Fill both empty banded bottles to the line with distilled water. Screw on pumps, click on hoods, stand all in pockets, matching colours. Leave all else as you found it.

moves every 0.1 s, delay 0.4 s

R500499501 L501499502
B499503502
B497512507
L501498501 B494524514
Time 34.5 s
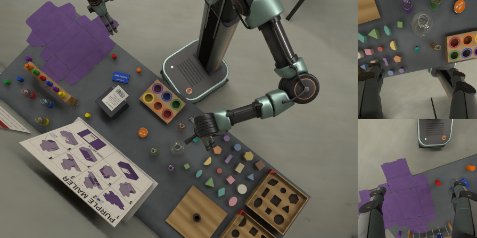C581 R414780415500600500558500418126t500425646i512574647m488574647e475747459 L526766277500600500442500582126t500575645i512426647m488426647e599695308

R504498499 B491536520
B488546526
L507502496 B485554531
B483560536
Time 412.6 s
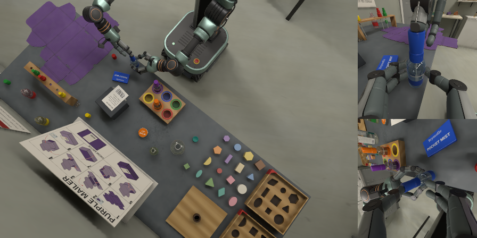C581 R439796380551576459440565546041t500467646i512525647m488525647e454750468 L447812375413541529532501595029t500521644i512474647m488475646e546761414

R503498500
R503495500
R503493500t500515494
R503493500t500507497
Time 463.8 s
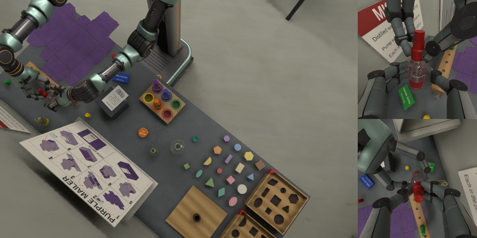C581 R360760317520593468416500447012t500485645i512515646m488514645e380719408 L364770313416553499517529594030t500523645i512476646m488477646e463755374

R500499502511552482500
R500499502512553482500
R500499502512554482500
R500498502511554482500
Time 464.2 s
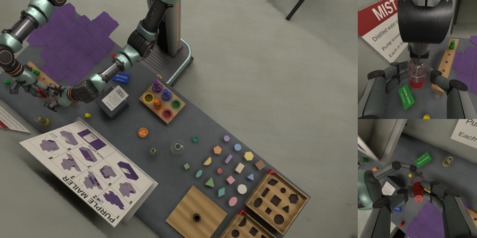C581 R360759317520593468409529528013t500484645i512515646m488514645e380718408 L364770313416554499517529594030t500523644i512476646m488476646e463755374

R500498502511552483500
R500499502510546484500
R500499502508536488500t500522489i500481492m500484493
R500499503504521493500t500521490i500482492m500485493
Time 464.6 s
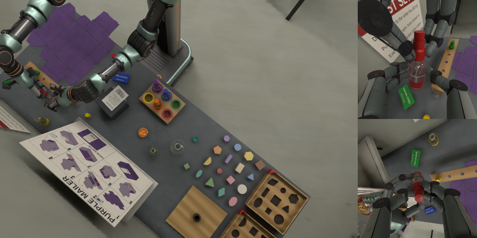C581 R360759317520593468462537585013t500484645i512515646m488514645e380717408 L364770313416554499517529594030t500523645i512476646m488477646e463755374

R500498503502508497500t500519491i500483493m500486494
Rt500520490i500482492m500485493
R501498502500500500500t500523488i500480491m500483492
Rt500526486i500478489m500481491
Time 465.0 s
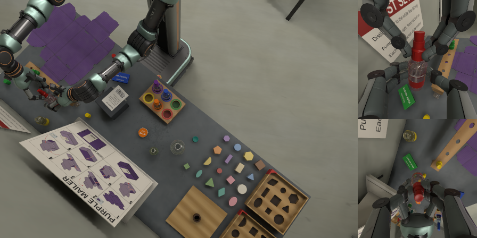C581 R359760316520593468516529594012t500484645i512515646m488514645e379717408 L364770313416554499517529594031t500524645i512476646m488476646e463755374

Rt500527485i500477489m500480490
Rt500519491i500484493m500486494
R501499503500498501500t500506497i500494498m500495498
R501499503499496502500t500499500i500501500m500501500
